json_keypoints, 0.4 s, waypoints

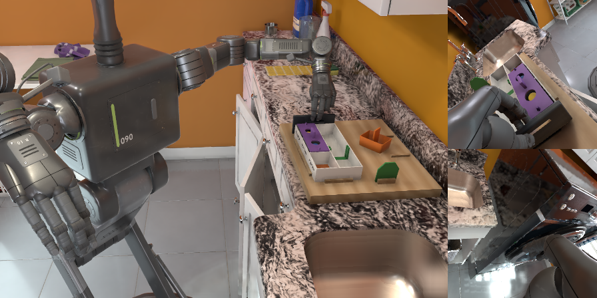R 349 -361 1265, 0 0 -100, 100 0 0, 96, tips 15 -12 123, 21 106 124, 4 106 125, -13 107 122, -28 104 102. L 213 613 1014, 1 -8 -100, -65 76 -7, 12, tips 15 -32 126, 23 -59 126, 5 -58 126, -10 -40 66, -21 -39 59. Base. Camera 819 -566 1663, -55 65 -52, 76 65 0
{"right": {"points": [349.1, -360.9, 1384.6, 291.2, -360.8, 1264.6, 407.2, -360.9, 1264.7], "thumb": [14.9, -12.0, 123.1], "index": [21.1, 105.6, 124.2], "middle": [3.9, 106.3, 125.3], "ring": [-12.5, 106.7, 121.6], "little": [-28.2, 104.4, 102.2]}, "left": {"points": [211.9, 622.6, 1133.8, 203.3, 624.6, 1013.1, 223.6, 600.6, 1015.4], "thumb": [14.8, -32.3, 126.1], "index": [22.8, -59.4, 126.0], "middle": [5.4, -58.3, 126.5], "ring": [-9.7, -40.4, 65.8], "little": [-21.4, -39.0, 59.4]}, "base": [0.0, 0.0, 0.000]}

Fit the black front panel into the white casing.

{"right": {"points": [348.8, -361.1, 1384.6, 290.9, -360.9, 1264.6, 406.9, -361.0, 1264.7]}, "left": {"points": [211.5, 622.5, 1133.9, 196.9, 631.6, 1012.5, 229.1, 593.6, 1016.1], "thumb": [14.8, -24.2, 125.2], "index": [23.7, -69.3, 125.0], "middle": [6.4, -67.8, 125.3], "little": [-21.2, -38.9, 59.5]}, "base": [-0.1, 0.0, 0.000]}
